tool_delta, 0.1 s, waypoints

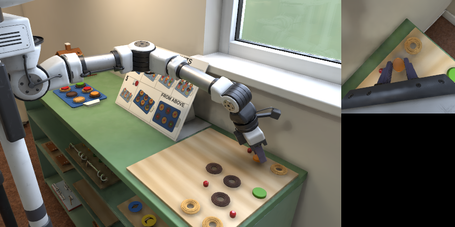R 281 522 722, 44 90 6, 12 1 -99, 32. Camera 560, 0 46 89, 100 0 0

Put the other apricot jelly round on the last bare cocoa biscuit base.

R494507464500500500498
